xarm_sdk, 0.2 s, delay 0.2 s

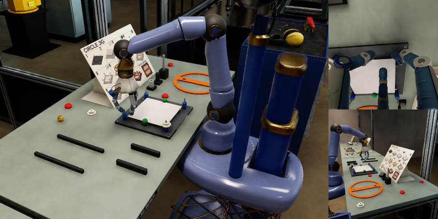R 397 163 93, -1 0 -100, 82 -57 -1, 37, tips 0 -26 147, 23 13 147, -23 13 147. Base. Camera -185 1050 747, 36 -77 -53, -90 -43 0
arm.set_servo_cartesian([396.8, 163.2, 93.2, -179.6, 0.4, 55.6])
arm.set_gripper_position(222)
arm.move_thumb(0.0, -26.4, 147.0)
arm.move_index(22.9, 13.5, 146.7)
arm.move_middle(-23.3, 13.1, 146.7)
base.move(0.0, 0.0, 0.0)

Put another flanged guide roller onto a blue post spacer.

arm.set_servo_cartesian([496.4, 165.1, 83.8, -179.9, 0.0, 55.1])
arm.set_gripper_position(223)
arm.move_index(22.8, 13.5, 146.7)
arm.move_middle(-23.2, 13.1, 146.7)
base.move(0.0, 0.1, 0.0)
